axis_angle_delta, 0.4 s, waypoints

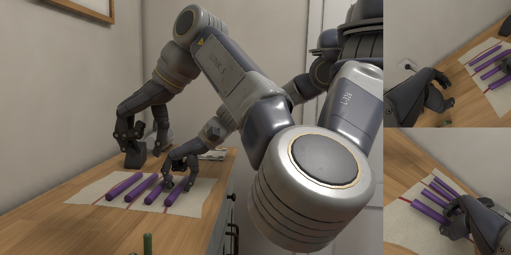R 472 4 901, 13 0 -99, 99 1 13, 29, tips 15 25 124, 23 68 125, 7 69 125, -10 41 65, -21 39 59. L 469 224 1047, 0 -11 -99, -100 -1 0, 29, tips 15 -25 124, 24 -68 126, 7 -69 125, -10 -40 66, -22 -39 60. Base. Camera 240 751 1178, 25 -96 -16, -97 -25 0

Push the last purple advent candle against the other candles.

right position: 0.9 0.1 0.8; rotation: 0.00 -1.00 0.00 14.9; gripper: 2.9; thumb: -0.1 0.0 0.0; index: 0.0 0.0 0.0; middle: 0.0 -0.1 0.0; ring: 0.0 0.0 0.1; little: 0.1 0.0 0.1
left position: 0.0 0.0 0.0; rotation: 0.99 -0.11 -0.04 0.1; gripper: 2.9; thumb: 0.0 0.0 0.0; index: 0.0 0.0 0.0; middle: 0.0 0.0 0.0; ring: 0.0 0.0 0.0; little: 0.0 0.0 0.0
base: 0.0 0.0 0.0
